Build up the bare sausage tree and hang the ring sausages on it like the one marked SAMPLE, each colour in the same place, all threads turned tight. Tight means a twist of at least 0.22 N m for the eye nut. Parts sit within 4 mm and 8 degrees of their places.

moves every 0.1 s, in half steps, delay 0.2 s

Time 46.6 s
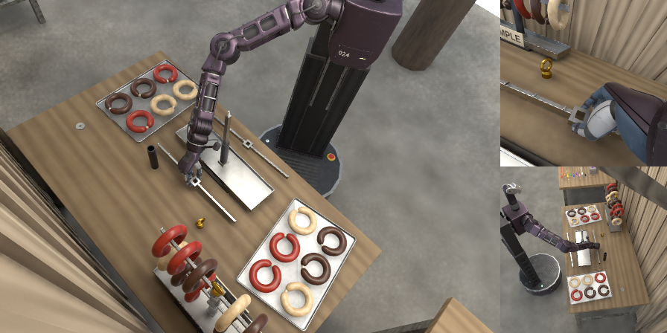C560 R484782395528592471427501432013t512522604i513557605m506537553r492534548l482533544e504704478

R489358495506502485500
R488356496506502485500
R493354501505502487500e485442521
R497352505503502490500e486444522
R511356514502500492500e489450530
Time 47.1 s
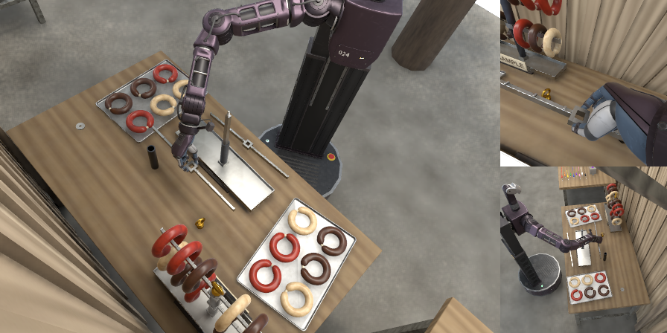C560 R482752394537589474426512434013t512522604i513557605m506538552r491535547l482535543e498688483

R523360525e492458538
R541368539e492460550
R557382552499498502500
R575400563496498507500
R589418573495496511500
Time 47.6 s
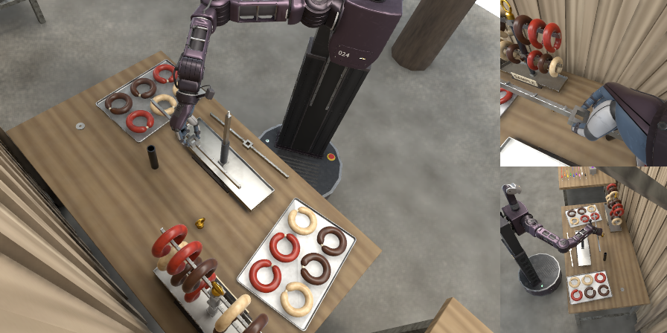C560 R484720398542587475426517435013t512522604i513557605m506538552r491535547l482535543e495676492

R594442575493494514500
R590470573492492520500
R570492556492492520500
R544504532495494513500
R520506510497496505500
